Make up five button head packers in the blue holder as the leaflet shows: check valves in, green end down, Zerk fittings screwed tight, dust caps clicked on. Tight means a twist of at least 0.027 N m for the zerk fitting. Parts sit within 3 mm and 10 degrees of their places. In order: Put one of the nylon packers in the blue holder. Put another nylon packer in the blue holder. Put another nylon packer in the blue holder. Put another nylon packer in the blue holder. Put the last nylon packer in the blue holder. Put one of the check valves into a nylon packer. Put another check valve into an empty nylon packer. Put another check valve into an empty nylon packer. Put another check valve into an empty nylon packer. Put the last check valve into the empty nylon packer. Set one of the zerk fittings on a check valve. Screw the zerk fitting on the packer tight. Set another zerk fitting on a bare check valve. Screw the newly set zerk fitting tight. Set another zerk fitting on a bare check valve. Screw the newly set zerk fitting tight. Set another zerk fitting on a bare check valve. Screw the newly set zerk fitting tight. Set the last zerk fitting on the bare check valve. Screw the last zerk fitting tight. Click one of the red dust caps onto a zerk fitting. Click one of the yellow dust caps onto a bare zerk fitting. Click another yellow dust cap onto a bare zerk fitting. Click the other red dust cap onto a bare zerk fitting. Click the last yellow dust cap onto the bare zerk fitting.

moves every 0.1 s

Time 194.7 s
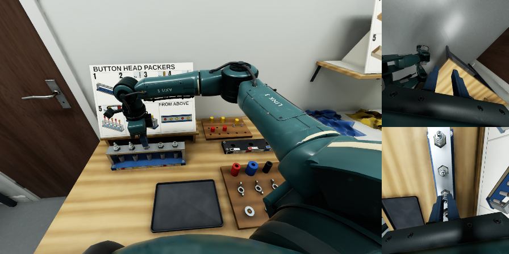C538 R454593342500600500479500598010e529531336 L389564252500600500450500587029e373522180 E470539

R500501500500500500506
hold
hold
R500499500500494500500
R500499500499473500500
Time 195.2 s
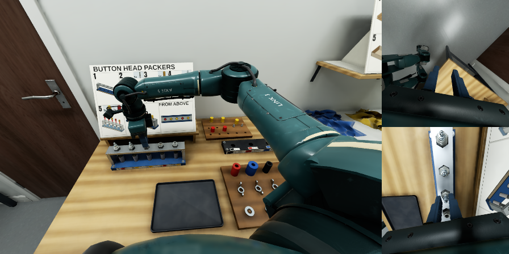C538 R454593342500600500471500596016e529531336 L389564252500600500450500587029e373522180 E470539

R500500500499453499500
R500501500499444499500
R500500500499443499500
R500500501499442499500
R500500500499442499500
